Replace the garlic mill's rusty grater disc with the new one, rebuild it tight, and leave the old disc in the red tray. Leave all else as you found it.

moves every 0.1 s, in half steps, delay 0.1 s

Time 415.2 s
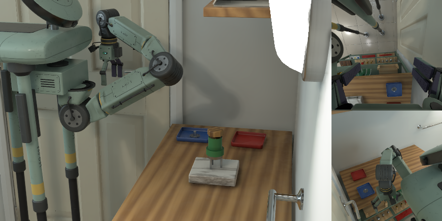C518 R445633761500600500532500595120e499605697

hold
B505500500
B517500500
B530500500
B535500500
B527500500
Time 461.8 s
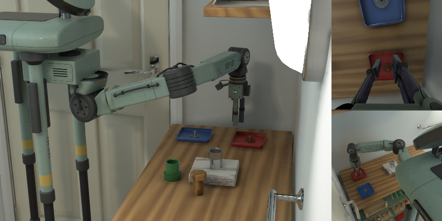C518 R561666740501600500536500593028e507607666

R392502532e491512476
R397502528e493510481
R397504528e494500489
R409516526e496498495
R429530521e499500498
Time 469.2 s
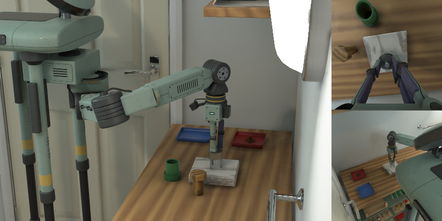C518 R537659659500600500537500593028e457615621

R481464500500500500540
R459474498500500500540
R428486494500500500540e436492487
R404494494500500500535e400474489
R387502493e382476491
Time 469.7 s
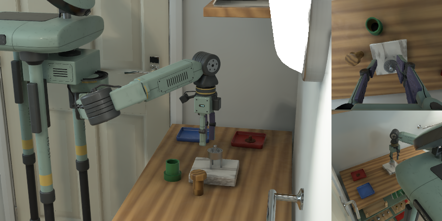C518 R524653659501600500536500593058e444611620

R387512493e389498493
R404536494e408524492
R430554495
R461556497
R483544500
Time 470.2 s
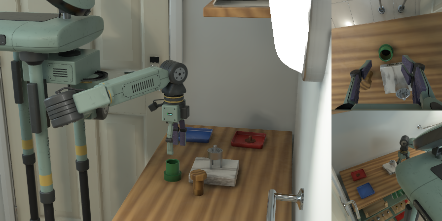C518 R503662658501600500536500593076e423615618

R496526499
hold
hold
hold
R500520500
R500544500
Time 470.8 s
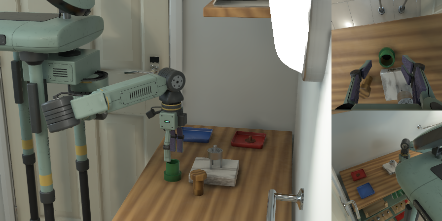C518 R502665658500600500536500593076e422618617

R500564500
R500568500
R500562500
R500548500
R500528500
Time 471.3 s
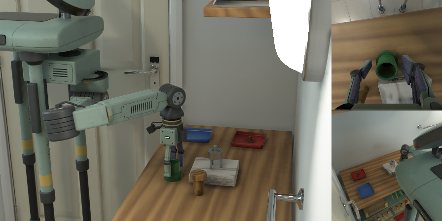C518 R502681658500600500537500593076e422625616

hold
hold
R500498500500500500479
hold
hold
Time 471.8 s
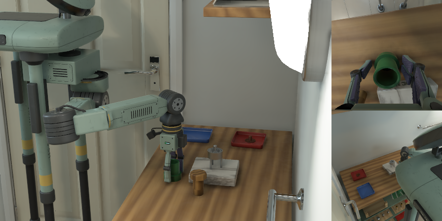C518 R502683658500600500536500593072e422626616

hold
hold
hold
R500500500500500500494
hold
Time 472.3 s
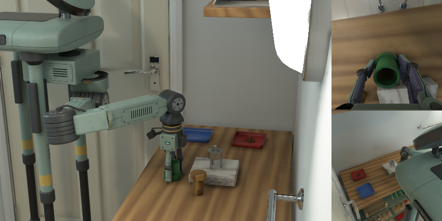C518 R502683658500600500536500593058e422626616

hold
hold
R500482500
R500458500
R504426501
R513406502
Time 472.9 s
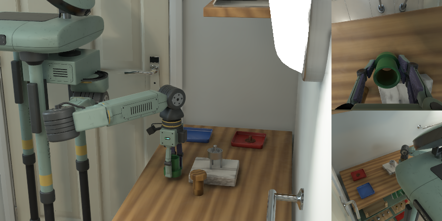C518 R502675658500600500536500593058e422622616

R530398502
R548406504
R574420505e575446514
R592440508
R605462507
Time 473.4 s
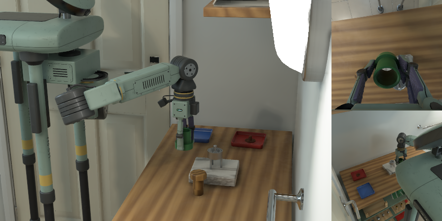C518 R517653659499600500537500593058e438609620

R606484507
R591506506
R565524504
R537534502
R513536500
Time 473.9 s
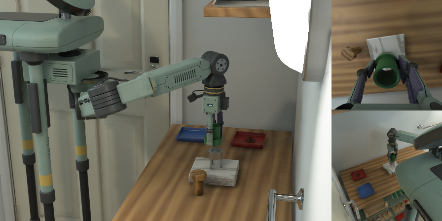C518 R537655660499600500536500593058e456609623

R502524499
hold
hold
hold
R498506501
R498510501
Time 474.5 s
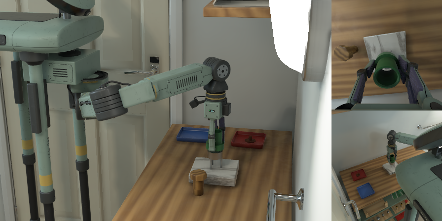C518 R537658660500600500536500593058e456611622

R499512498
R499510498
R500510500
R500510500
hold
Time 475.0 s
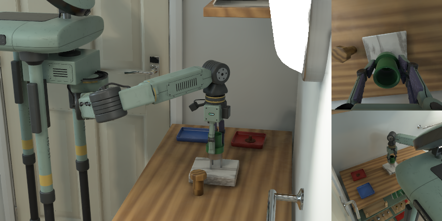C518 R537661660500600500536500593058e456612622

hold
hold
R500500500500546500500
R500500500500592500500
R499500498500612500500e491460512
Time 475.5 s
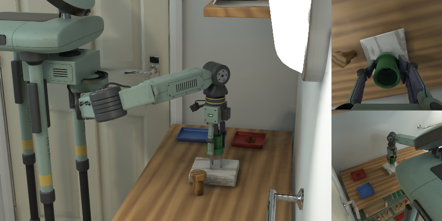C518 R537662660500600500563500577058e455610622

R499500498500614500500
R499500498500618500500e499490503
R499500498500618500500
R499500498500616500500e501508497
R499500498500616500500
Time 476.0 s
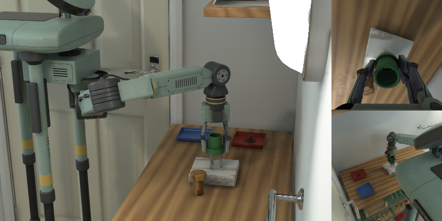C518 R537662660500600500599500486058e455606624

R499500498500614500500e499506498
R499500498500616500500e501506497
R499500498500616500500e497500499
R497500499500616500500e497504497
R497500499500616500500
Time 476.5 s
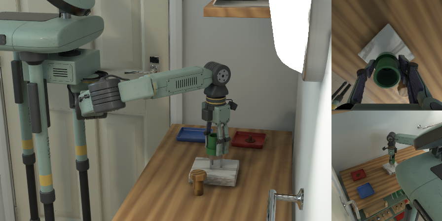C518 R538662660500600500539500408058e455606624

R497500499500616500500e499506498
R497500499500614500500
R497500499500616500500e498496501
R497500499502618499500e499502498
R497500499503616501500
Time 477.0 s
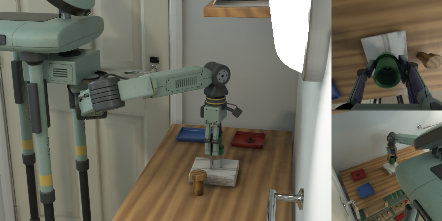C518 R538662660500600499441500419058e455606624

R497500499503614501500e499506498
R497500499502616499500e497504499
R497500499500616500500e499508496
R498500501500614500500e499504498
R498500501500614500500
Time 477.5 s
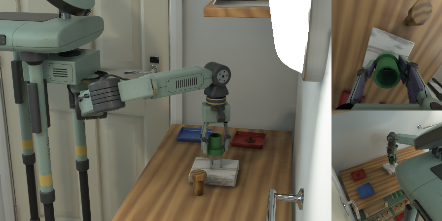C518 R537662660500600500400500509058e455606624

R498500501500608500500
R498500501500570500500
R498500501500530500500
hold
hold
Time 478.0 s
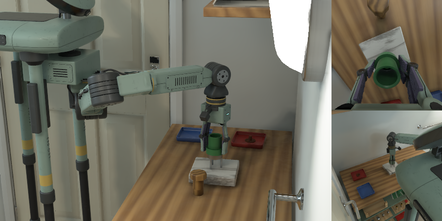C518 R537662660500600500418500558058e454602625

R498500501500494500511
R498500501500484500500
R500500500500448500500
R502498499500410500500e508536487
R500500500500390500500
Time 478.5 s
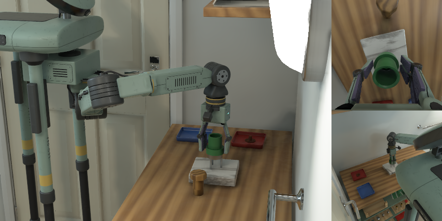C518 R537662660500600500403500526069e455605624

R500500500500388500500
R500500500500386500500
R500500500500386500500
R500500500500384500500
R501500502500388500500
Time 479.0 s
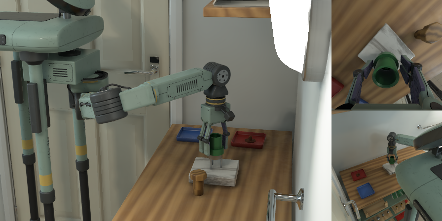C518 R537662660500600500427500432069e457614621

R500500500500386500500e506514498
R500500500500388500500e500500500
R500500500500386500500
R500500500500386500500e500500500
R500502500500386500500e498494501
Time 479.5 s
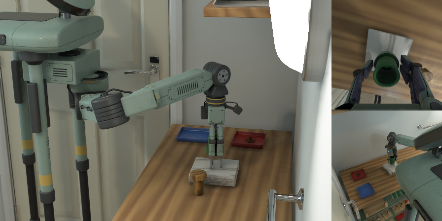C518 R537662660500600500519500402069e457616621

R499500498500386500500
R500500500500386500500e500500500
R500500500500388500500e496492501
R500500500500386500500
R500500500500386500500e500502500
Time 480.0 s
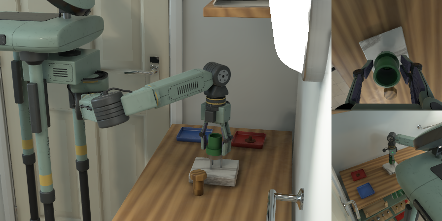C518 R537662660500600500593500464069e457616621

R500500500500386500500e498494501
R500498500500386500500
R500500500500388500500e500500500
R500502500500386500500e498496501
R500500500499388498500
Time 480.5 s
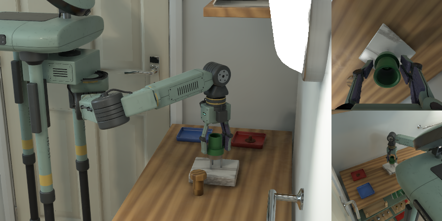C518 R537662660500600500580500560069e457616621

R500498500500392500485e502506499
R500500500498428501500
R500500500498466501500
R500500500500488500500
R499502498500504500500
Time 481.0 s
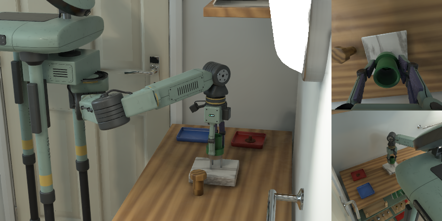C518 R537662660500600500536500593058e458617621

R499502498500546500500
R500502500500590500495e491470505
R499502498500612500500
R499502498500616500500
R499502498500616500500
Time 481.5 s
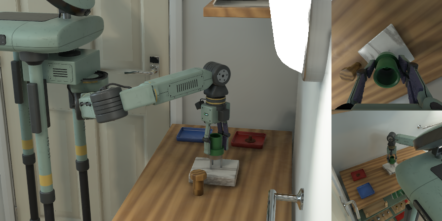C518 R537662660500600500588500547058e456611622

R499502498500618500500
R499502498500616500500e493482505
R499502498500616500500e496494501
R499502498500616500500e496496499
R499502498500618500500e499504498
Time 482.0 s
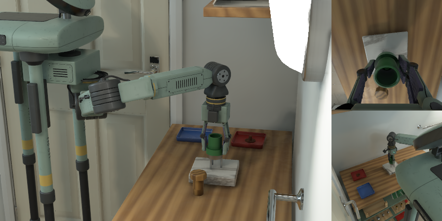C518 R537662660500600500586500448058e455606624

R499502498500618500500
R499502498500618500500e500500500
R497502499498616501500e499502498
R497502499500616500500e500500500
R497502499500614500500e499504498
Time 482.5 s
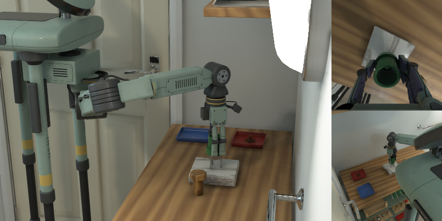C518 R538662660500600500499500400058e455606624

R497502499501616502500
R497502499501616502500e502504499
R497502499501616502500e500502500
R497502499500616500500e501508497
R497502499500616500500e499504498
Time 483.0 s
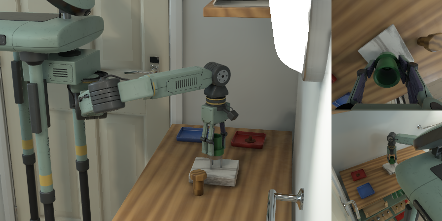C518 R537662660500600500414500450058e455606624

R497502499500616500500e498498501
R497502499502618499500e499504498
R498502501502614499500
R498502501500608500500e496482506
R498502501500570500500
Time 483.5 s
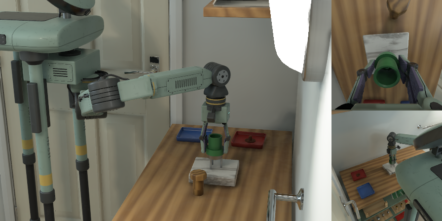C518 R537662660500600500411500546058e454604624

R498502501500530500500
hold
hold
R500500500500500500500
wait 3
R500500500500494500511
R498500501500482500500
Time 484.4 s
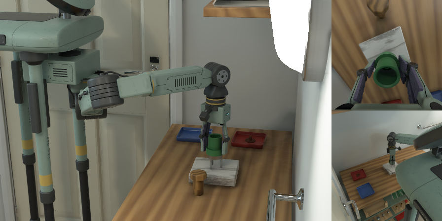C518 R537662660500600500418500558058e454603624

R498502501500446500500
R500502500500410500500
R502500499500390500500
R500500500500386500500
R500500500500386500500
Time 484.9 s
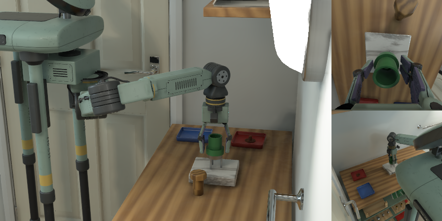C518 R537662660500600500400500496069e455610622

R500500500498388501500e513534493
R500500500498386501500
R501500502500388500500
R500500500500388500500e499506498
R500500500500384500500e500500500
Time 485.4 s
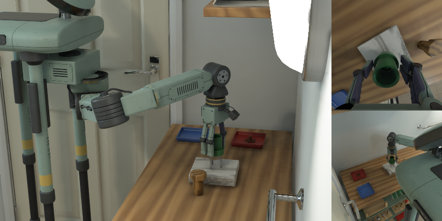C518 R537662660500600500450500414069e457617621

R500500500500384500500
R500500500500386500500e498494501
R500500500500386500500
R500500500498386501500e502504499
R500502500500388500500e496492501
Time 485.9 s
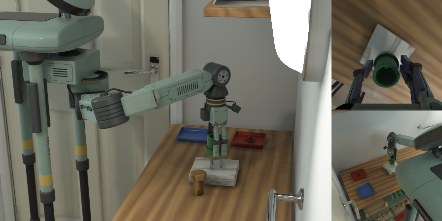C518 R537662660500600500548500412069e458617621

R499500498500388500500
R499498498500386500500
R501500502500386500500e500498500
R500502500500388500500e499488503
R500498500498386501500
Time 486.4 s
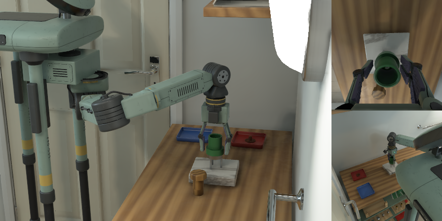C518 R537662660500600500600500494069e457616621

R500500500500386500500e501496502
R500500500500388500500
R499500498500388500500e502506499
R500500500500392500485e498494501
R500500500500428500500e495480504
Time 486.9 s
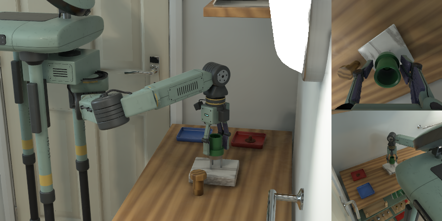C518 R537662660500600500558500582069e457616621

R498498501500466500500
R500500500500490500500
R501502497500506500500
R502502499500546500500
R502502499498588501495
